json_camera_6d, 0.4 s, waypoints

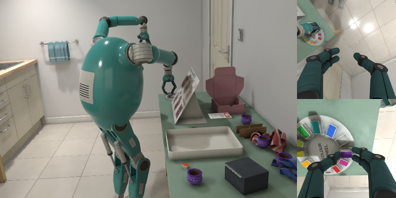R 162 -52 2160, 7 96 28, -100 7 0, 25, tips 0 -22 145, 12 20 146, -12 20 147. L -28 -395 2244, 6 95 30, -80 -13 59, 34, tips 0 26 145, 12 -25 147, -12 -25 147. Base. Camera 660, -7 -95 -30
{"right": {"position": [0.162, -0.052, 2.160], "rotation": [0.016, 0.284, -0.959, -0.997, 0.072, 0.005], "gripper": 0.025, "thumb": [0.000, -0.022, 0.145], "index": [0.012, 0.020, 0.146], "middle": [-0.012, 0.020, 0.147]}, "left": {"position": [-0.028, -0.395, 2.244], "rotation": [-0.599, 0.276, -0.752, -0.798, -0.132, 0.588], "gripper": 0.034, "thumb": [0.000, 0.026, 0.145], "index": [0.012, -0.025, 0.147], "middle": [-0.012, -0.025, 0.147]}, "base": [0.000, 0.000, 0.000]}

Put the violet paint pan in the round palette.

{"right": {"position": [0.162, -0.050, 2.162], "rotation": [0.016, 0.284, -0.959, -0.997, 0.072, 0.005], "gripper": 0.010, "thumb": [0.000, -0.011, 0.142], "index": [0.012, 0.012, 0.144], "middle": [-0.012, 0.012, 0.144]}, "left": {"position": [-0.028, -0.395, 2.244], "rotation": [-0.599, 0.276, -0.752, -0.798, -0.133, 0.587], "gripper": 0.035, "thumb": [0.000, 0.026, 0.145], "index": [0.012, -0.026, 0.147], "middle": [-0.012, -0.025, 0.147]}, "base": [0.000, 0.000, 0.000]}
